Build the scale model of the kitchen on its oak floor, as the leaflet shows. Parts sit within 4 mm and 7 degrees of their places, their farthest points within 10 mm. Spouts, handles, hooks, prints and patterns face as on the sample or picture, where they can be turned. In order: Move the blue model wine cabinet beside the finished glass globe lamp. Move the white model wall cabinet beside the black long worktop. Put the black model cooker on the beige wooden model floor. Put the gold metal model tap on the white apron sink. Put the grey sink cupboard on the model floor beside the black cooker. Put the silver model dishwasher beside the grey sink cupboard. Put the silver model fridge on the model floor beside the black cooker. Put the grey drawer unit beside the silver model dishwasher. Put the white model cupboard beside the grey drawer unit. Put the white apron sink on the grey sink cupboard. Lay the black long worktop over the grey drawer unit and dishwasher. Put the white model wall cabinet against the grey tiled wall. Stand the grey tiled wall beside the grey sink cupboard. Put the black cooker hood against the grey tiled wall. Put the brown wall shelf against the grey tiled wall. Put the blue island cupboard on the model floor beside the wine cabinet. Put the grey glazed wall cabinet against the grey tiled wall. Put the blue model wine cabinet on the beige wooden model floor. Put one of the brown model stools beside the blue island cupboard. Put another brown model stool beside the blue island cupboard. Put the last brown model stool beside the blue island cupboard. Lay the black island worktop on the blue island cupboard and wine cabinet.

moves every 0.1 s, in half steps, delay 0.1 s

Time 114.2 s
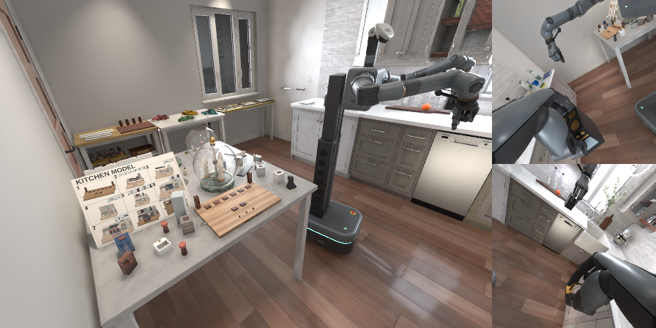C527 R740581481500600500589500545001t517534623i525559624m506545564r486543556e632542487 L817572578500600500554500584045t516485624i526424625m506424625r486457557e794552671

Li501510498m499511497 B503500499
Li501510498m499511497 B507500494
Li501510498m499511497 B511500488
Li501510499m499511497 B515500482
Li501510499m499511497 B520500477
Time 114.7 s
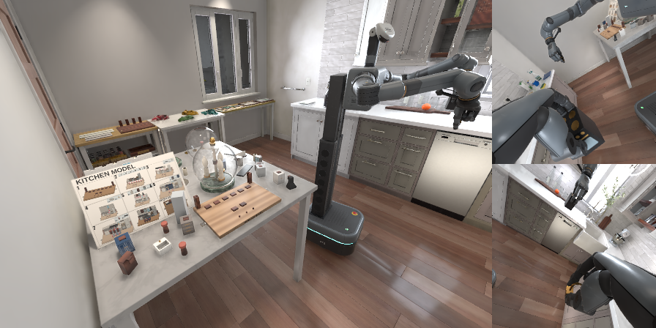C527 R739581479500600500590500543001t517534623i525559624m506545564r486543556e633542485 L818571575500600500556500583045t516485624i526424625m506424625r486457557e797552668

R500502496 Li501510499m499511497 B524500473
L500500496i501510498m499511497 B527499468
Li501510498m499511497 B531499463
Li501510498m499511497 B535499459
Li501510498m499511497 B538498457
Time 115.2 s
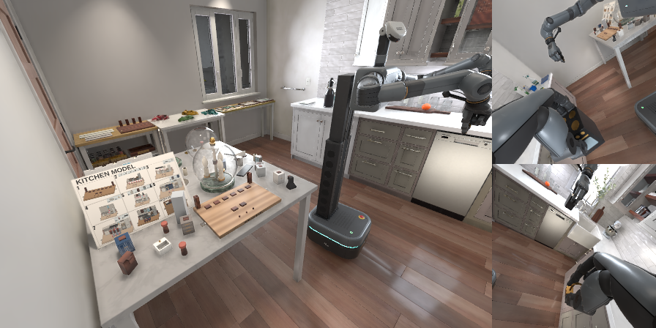C527 R736581464500600500594500534001t517534623i525559624m506545564r486543556e631542482 L825572552500600500564500577045t516485624i526424625m506424625r486457557e813552646

Li501510499m499511497 B542498452
Li501510499m499511497 B545498449
R498500498 Li501510499m499511497 B548497446
Li501510498m499511497 B551497442
R496500498 Li501510498m499511497 B554496440
